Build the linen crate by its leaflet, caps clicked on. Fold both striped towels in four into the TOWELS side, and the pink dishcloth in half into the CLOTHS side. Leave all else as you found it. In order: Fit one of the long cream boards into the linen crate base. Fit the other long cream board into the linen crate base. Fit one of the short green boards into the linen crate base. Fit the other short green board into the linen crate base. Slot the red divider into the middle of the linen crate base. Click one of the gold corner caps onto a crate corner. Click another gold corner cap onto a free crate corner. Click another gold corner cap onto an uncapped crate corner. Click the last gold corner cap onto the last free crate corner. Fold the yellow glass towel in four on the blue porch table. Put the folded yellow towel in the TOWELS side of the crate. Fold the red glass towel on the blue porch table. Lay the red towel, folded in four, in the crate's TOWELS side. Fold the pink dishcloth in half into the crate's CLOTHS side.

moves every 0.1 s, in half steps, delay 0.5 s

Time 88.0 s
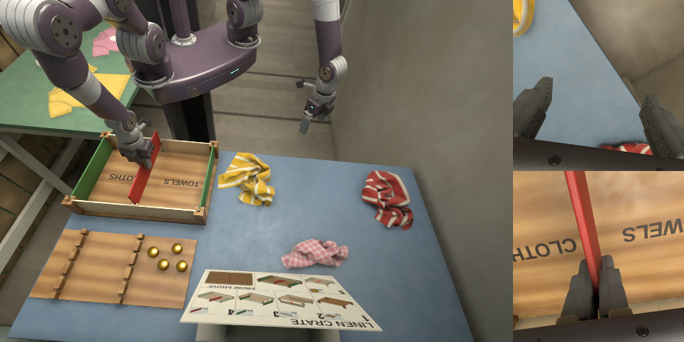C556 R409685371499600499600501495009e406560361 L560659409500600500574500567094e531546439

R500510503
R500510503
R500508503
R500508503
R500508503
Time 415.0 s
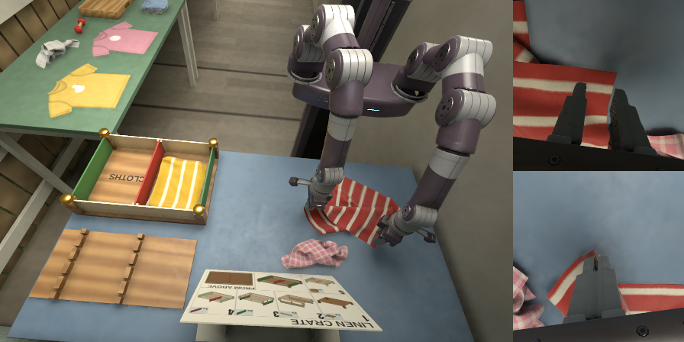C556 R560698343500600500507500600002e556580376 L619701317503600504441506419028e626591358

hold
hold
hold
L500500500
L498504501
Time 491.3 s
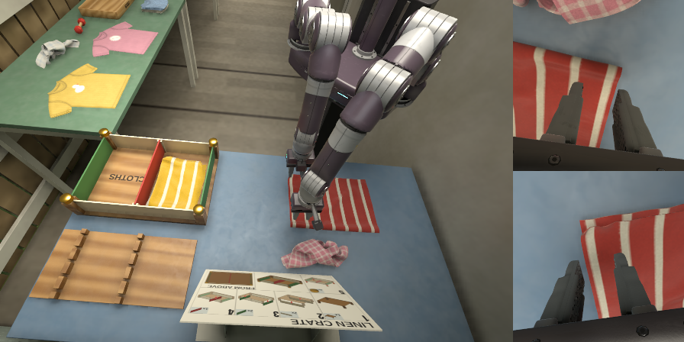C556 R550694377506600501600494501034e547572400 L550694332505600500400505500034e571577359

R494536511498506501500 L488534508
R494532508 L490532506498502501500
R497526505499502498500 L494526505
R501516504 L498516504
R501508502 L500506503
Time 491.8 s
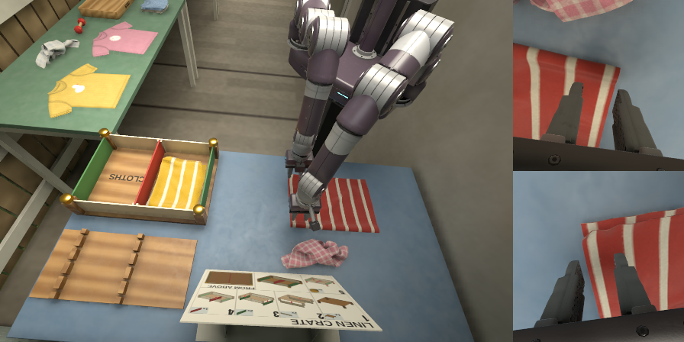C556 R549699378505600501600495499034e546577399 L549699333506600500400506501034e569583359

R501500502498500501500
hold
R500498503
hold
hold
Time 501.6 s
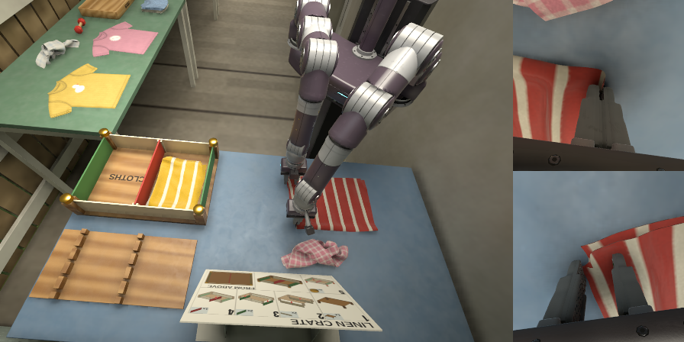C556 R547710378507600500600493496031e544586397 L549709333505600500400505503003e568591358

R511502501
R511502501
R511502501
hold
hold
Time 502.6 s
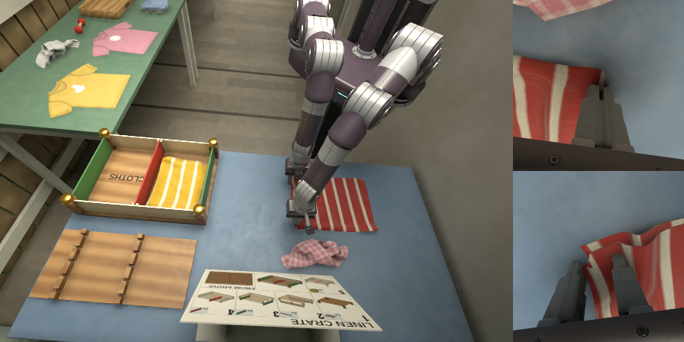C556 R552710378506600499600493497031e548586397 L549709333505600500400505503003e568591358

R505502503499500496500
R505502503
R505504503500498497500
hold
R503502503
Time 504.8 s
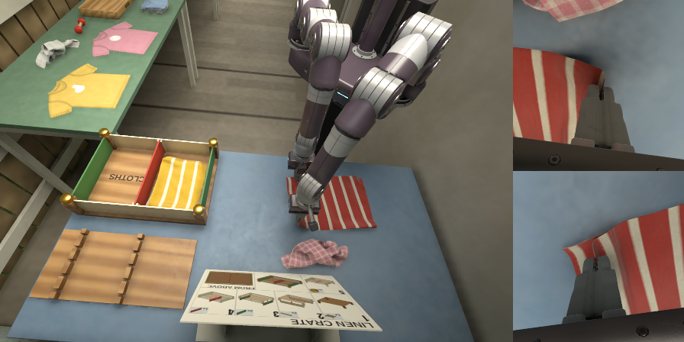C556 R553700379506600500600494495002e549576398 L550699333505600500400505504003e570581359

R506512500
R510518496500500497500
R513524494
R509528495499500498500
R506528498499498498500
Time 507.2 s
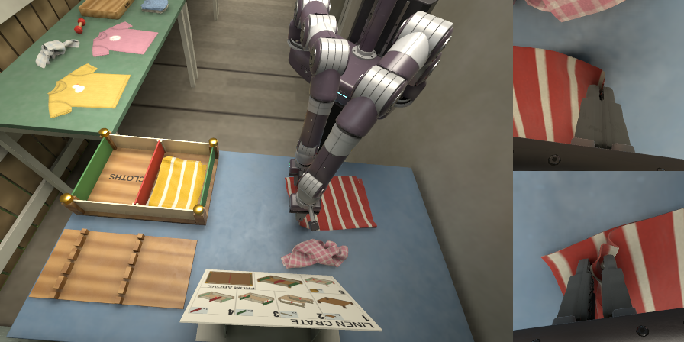C556 R555709377507600500600493496013e550585397 L550699333505600500400505504003e570581359

R483496505
R491498502
R497498503
hold
hold
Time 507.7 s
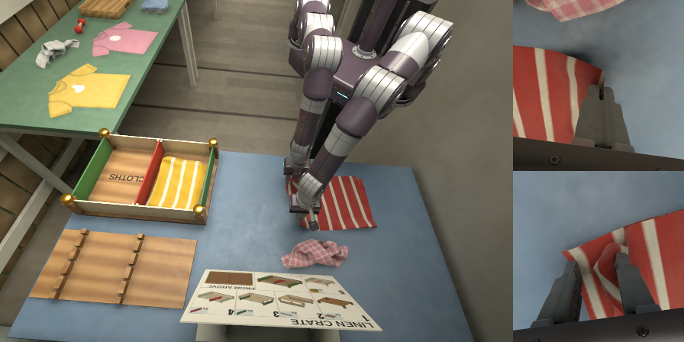C556 R549707377508600500600492496038e545584397 L550699333505600500400505504003e570581359

hold
hold
hold
hold
R500498503500500500461
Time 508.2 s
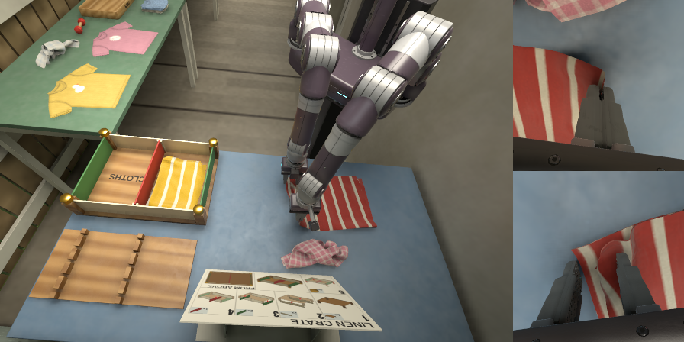C556 R548707377507600500600493496038e544584397 L550699333505600500400505504003e570581359

hold
hold
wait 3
R505500503
R510500502
R513502502
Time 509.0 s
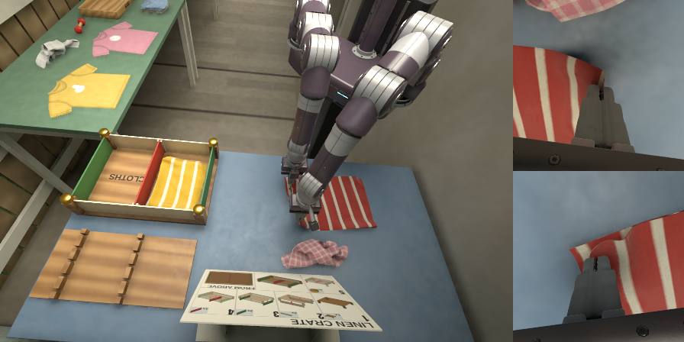C556 R548707377507600500600493496002e544584397 L550699333505600500400505504003e570581359

R514506501
R511508501
R507506502
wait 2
R495500504500500500537
R493496504
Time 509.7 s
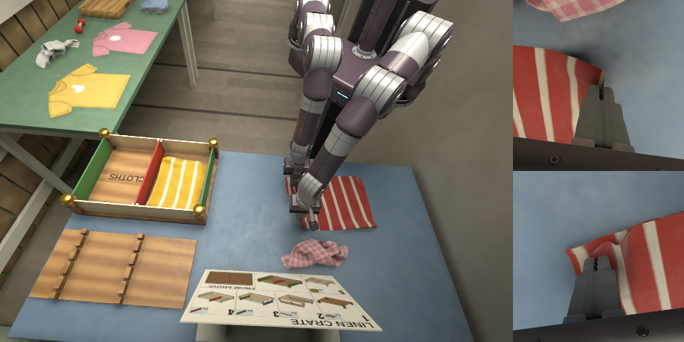C556 R550708377507600500600493496002e547585397 L550699333505600500400505504003e570581359

R490494504
R491492502 L500496503
R495494504
hold
R500498503
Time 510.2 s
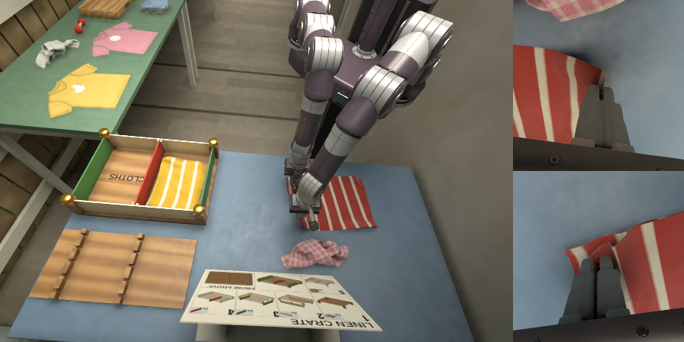C556 R550708377507600500600493496037e546585397 L550699333505600500400505504003e570581359

hold
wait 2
R491498502500500500503
R483496502500500500503
hold
R496498501
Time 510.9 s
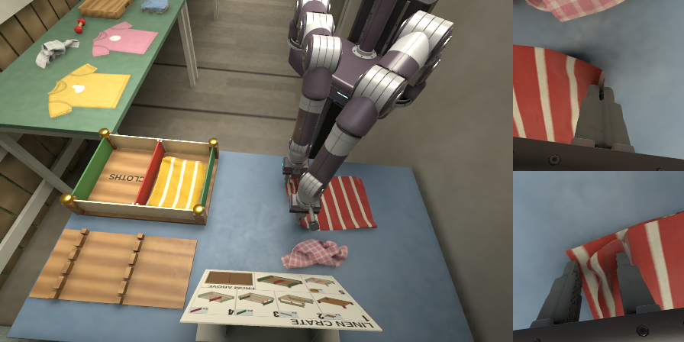C556 R549708377507600500600493496039e545584397 L550699333505600500400505504003e570581359

hold
R500498503
hold
hold
R500500503
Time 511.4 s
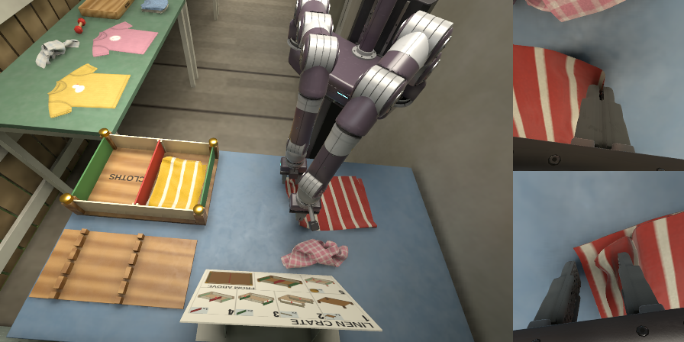C556 R546707377507600500600493496042e543584397 L550699333505600500400505504003e570581359

R500504503
R500508503
R500508503
R500508503
R500508503
R500508503
R500506503
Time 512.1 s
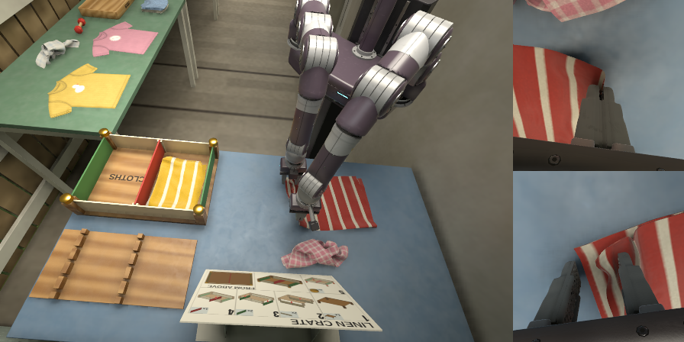C556 R546708377507600500600493496042e543585397 L550699333505600500400505504003e570581359

R500498503
hold
hold
R501498502
hold
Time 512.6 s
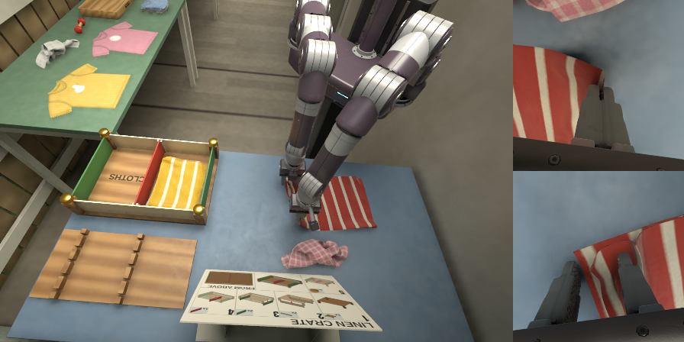C556 R546710377507600500600493496042e543587397 L550699333505600500400505504003e570581359

hold
hold
R500500503
R500504503
hold
R500506503
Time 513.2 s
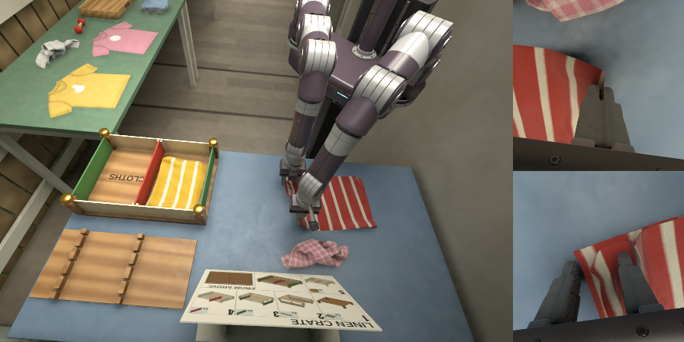C556 R546710377507600500600493496042e543587397 L550699333505600500400505504003e570581359

hold
hold
R501504502499500498460
R501504502499500498460
R501502502499500498490
R500504503500500500495
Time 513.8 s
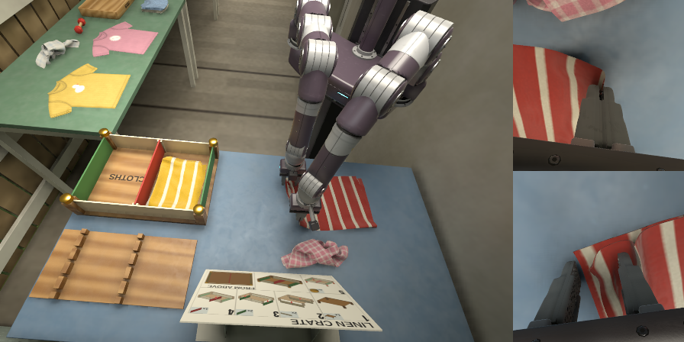C556 R546710377507600500600493496042e543587397 L550699333505600500400505504003e570581359

hold
hold
hold
hold
R500504503500500500500
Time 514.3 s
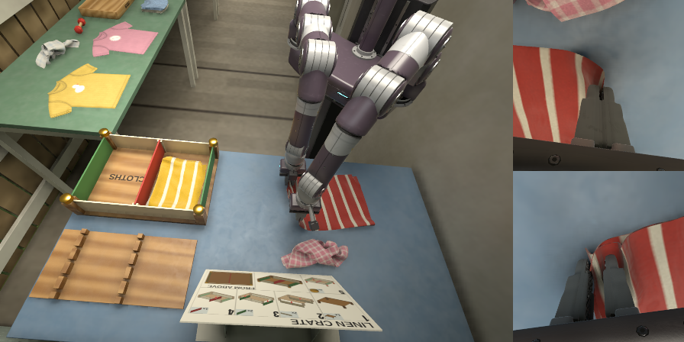C556 R547710377507600500600493496006e543587397 L550699333505600500400505504003e570581359

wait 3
R501496504493500492500
R502486506488502486500
R503482503486502491500
R503486503486500496500
R505490506489500499500
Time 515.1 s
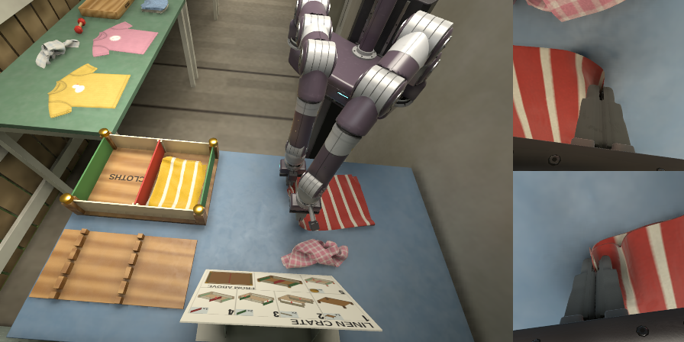C556 R547710377507600500600493496005e543587397 L550699333505600500400505504003e570581359

R508490506487500501500
R510490505483500502500
R507486505481502506500 L500496503
R507482505485502510500 L500494503
R510480505489502515500 L500492503
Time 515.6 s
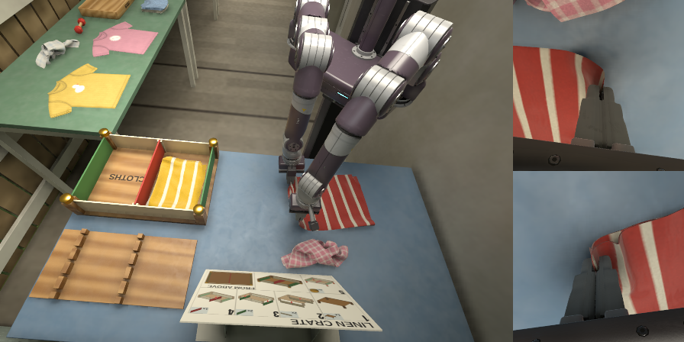C556 R548707377514598488599485496005e540583399 L550699333505600500400505504003e570581359

R512478505489502518500 L501492502
R508484503492502515500 L500494500
R503492503
hold
hold
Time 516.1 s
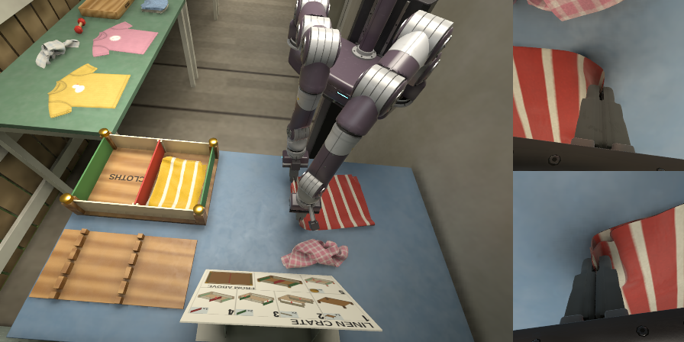C556 R550703377507596474600492496005e546579399 L550698333505600500400505504003e570580359

hold
R500470503508502501500 L501472502498500501500
R500442503518502500500 L500446503498500504500
R501434504523502499500 L500438503500500506500
R500436503521502500500 L500438503
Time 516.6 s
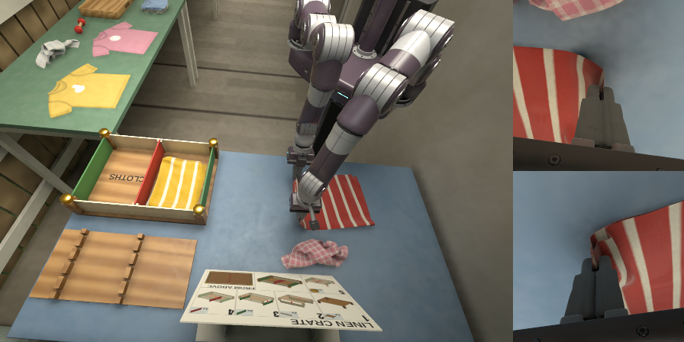C556 R551701377500596470600499496005e550577399 L550697333505600500400505504003e570580359

R498428501517502501500 L497430503500502503500
R500422503514500501500 L498424504
R498420504513500502500 L498420504
R498418504511500501500 L500418506500502500500
R501418504511500501500 L500418506
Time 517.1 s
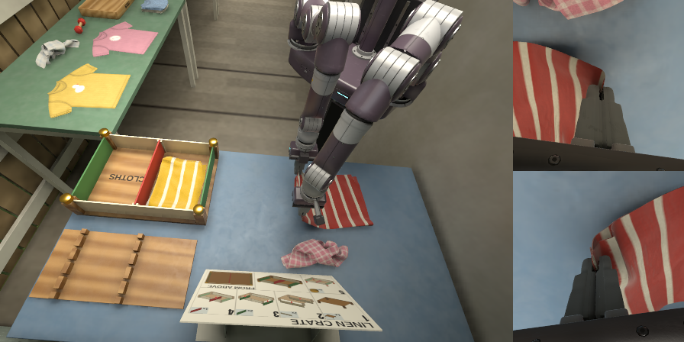C556 R551688378500599485600499494005e550564402 L550685333502600500400502504003e573569361

R501420504511500501500 L500420506501502502500
R500424503 L498422504
R500428503503500500500 L498426504
R498428504 L500428506
R500428506 L500426506
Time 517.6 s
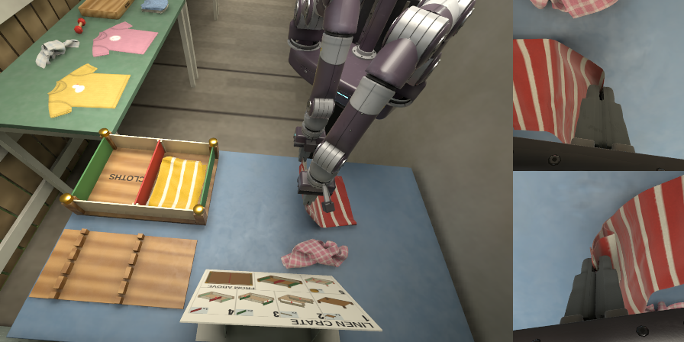C556 R551666378500600496600500494005e550547411 L549664334500600499400500505003e578552367

R501428507 L500426506
R501430504 L498428504
R501428504 L498428504
R500430506 L498428504
R501430504e497486521 L498428504e513466515
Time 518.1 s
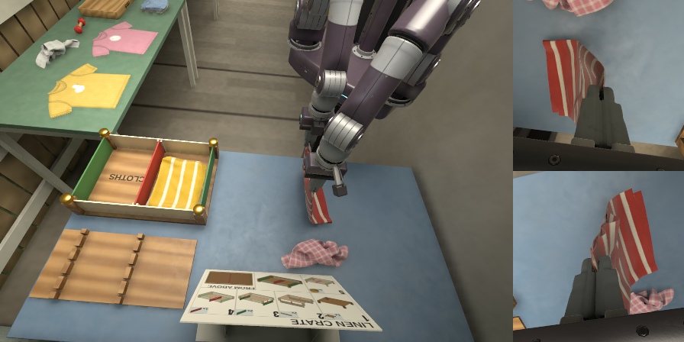C556 R551645379500600499600500494005e550534422 L549643334499600500400499506003e583540374

R501434504e501476531 L498434504e509466511
R500460506e502484520 L500460503e504480505
R500488506e501496504 L500486503
Re502500499
hold
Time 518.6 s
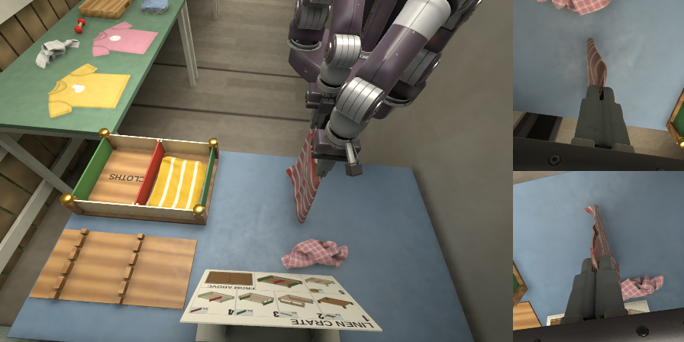C556 R551626380500600500600500494005e550525433 L549623335499600500400499506003e588530379

hold
R501498504
L501496504
R501498504
R501498504 L501498504
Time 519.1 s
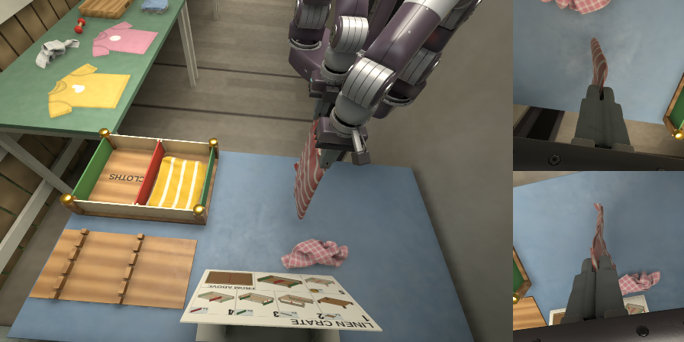C556 R551621380500600500600500494005e550523435 L548619335500600500400500506003e589527380

hold
hold
hold
hold
R500490503e500492500 L500490503e499492498
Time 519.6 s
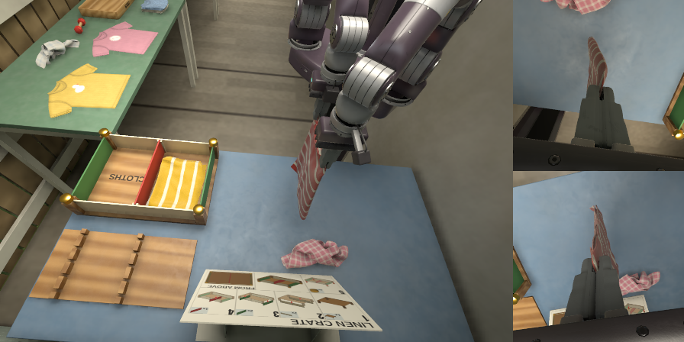C556 R551621380500600500600500494005e550523436 L549618335500600500400500506003e589527380

R500474503e500476500 L500474503e499478498
R501458504e500462500 L500458503e499464498
R501450504e500456503 L500448503e500456500
R501448504e500456503 L501448504e500456500
R500452503e500456500 L500452503e500458500
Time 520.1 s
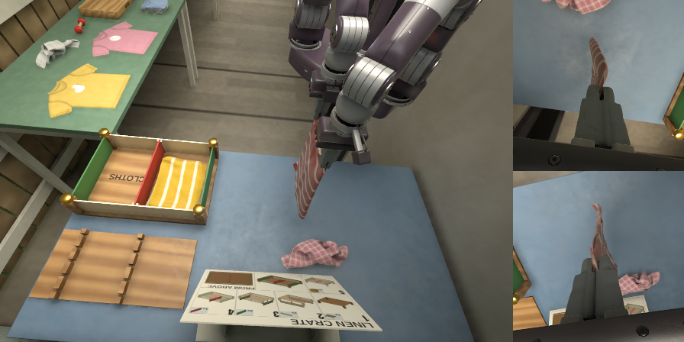C556 R551620380500600500600500494005e550522436 L549618335500600500400500506003e589526380

R500456503e499458498 L500456503e499460498
R500462503e500460497 L501462502e497460497
R500476503e499468493 L501476502e495468494
L500490503
hold
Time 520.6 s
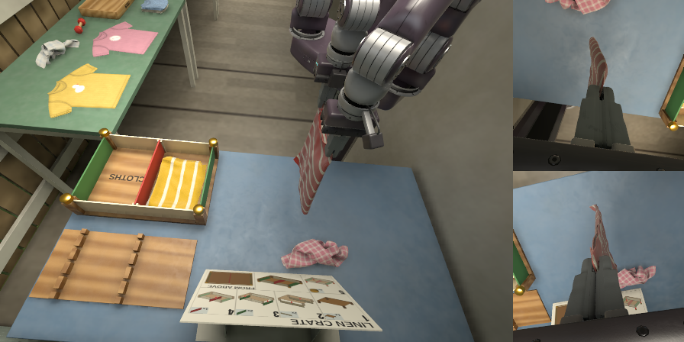C556 R552607380500600500600500494005e550510436 L549605335500600500400500506003e589515381

hold
hold
hold
hold
hold
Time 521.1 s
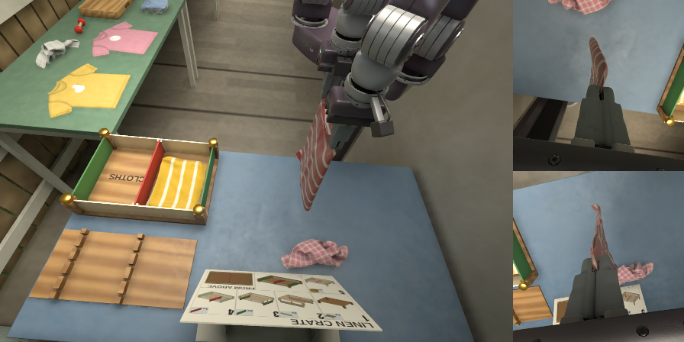C556 R551602380500600500600500494005e550504435 L549600335500600500400500506003e589508380

hold
hold
B501499500
B506495498
B513489496
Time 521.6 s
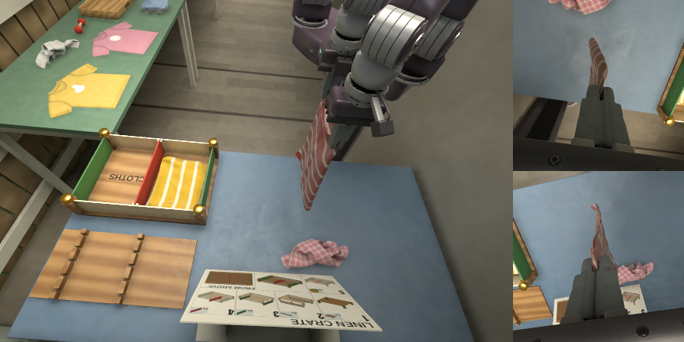C556 R551602380500600500600500494005e550504435 L549600335500600500400500506003e589508380

B521482495
B527475493
B534470491
B540465489
B543461488
B546458487
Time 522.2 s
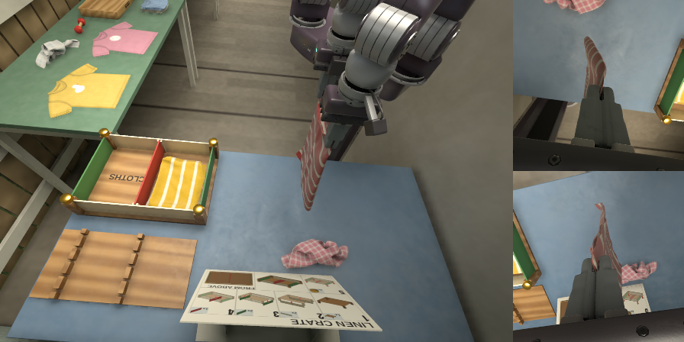C556 R545602380499600500600501493005e543504436 L542599335499600500400499507003e581508380

B548457486
B548457486
B548457487
B548457487
R501498504 B544460488
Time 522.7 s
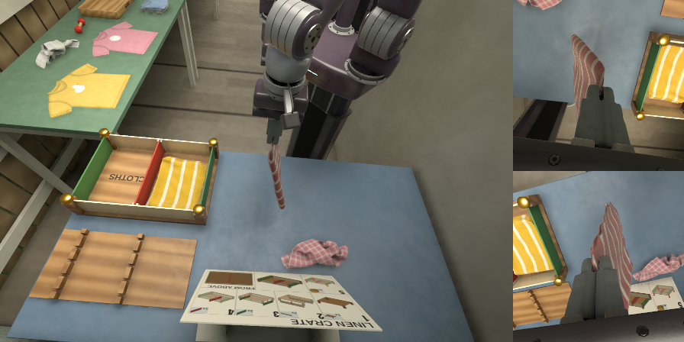C556 R511602381500600500599500489005e512504437 L506600337500600500401500511003e548508380

B540464489
B536469490
B530474492
B522480494
B516486496
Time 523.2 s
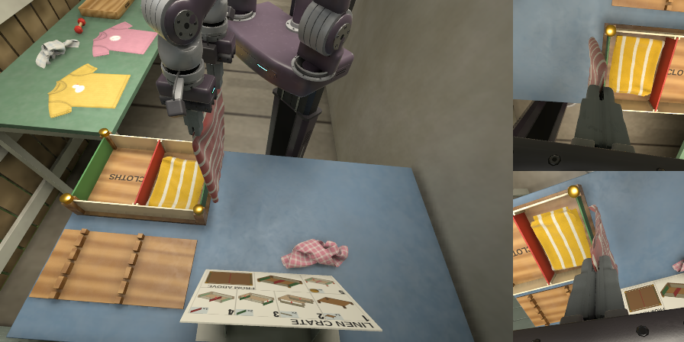C556 R471602385500600500599500484005e476504441 L464600341500600500401500516003e509508382

B508493498
hold
hold
hold
hold
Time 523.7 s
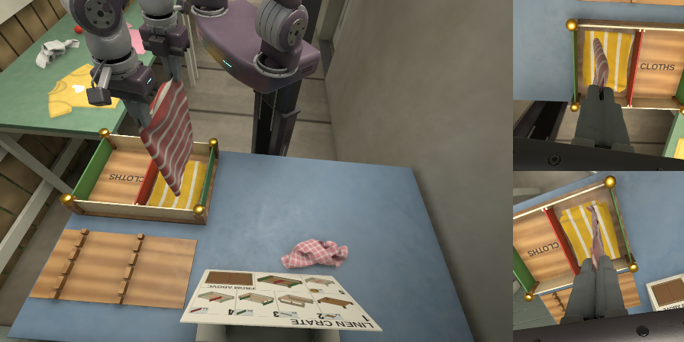C556 R449602388500600500598500481005e456503443 L440600344500600500402500519003e487508384

R494500502500502500500
hold
hold
hold
hold
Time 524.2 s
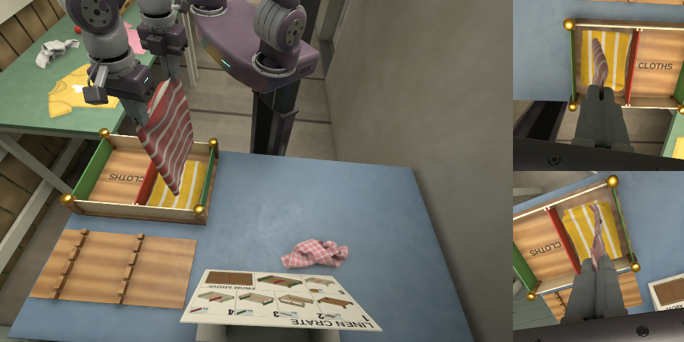C556 R450602388500600500598500481005e455504443 L441600344499600500402499519003e486508383

hold
hold
hold
hold
hold
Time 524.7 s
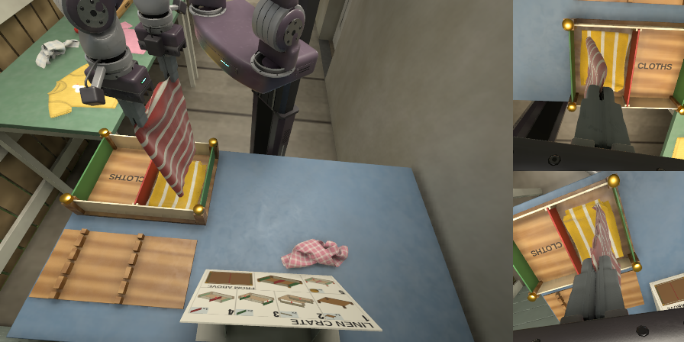C556 R449602388500600500598500480005e455504443 L440600344500600500402500519003e486508383

hold
hold
hold
R500506503e499508498 L500506503e499508498
R500520503e500522500 L500520503e499522498
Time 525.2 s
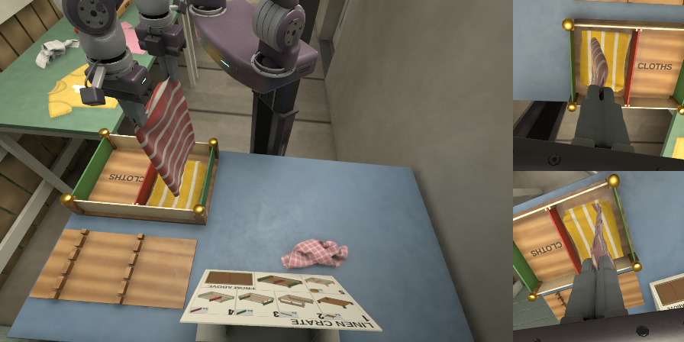C556 R449602388500600500598500480005e455504443 L440600344500600500402500519003e486508383

R500534503e500536500 L500534503e500536500
R500540503e500540500 L500538503e500542500
R501536504e501540502 L501536504e500540500
R501522504e500528503 L501522504e501528502
R501508504 L503508503
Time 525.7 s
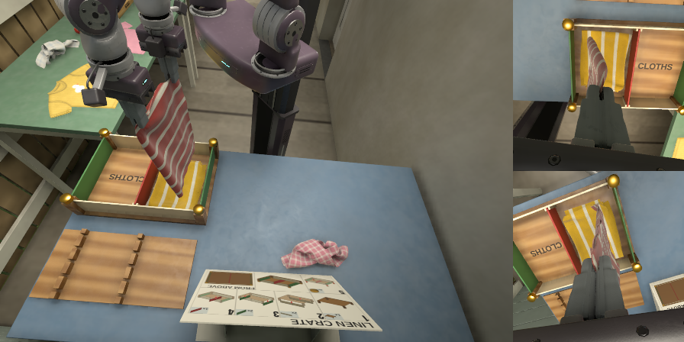C556 R449604388500600500598500480005e455506443 L440602344500600500402500519003e486511383

hold
hold
hold
hold
L500498503
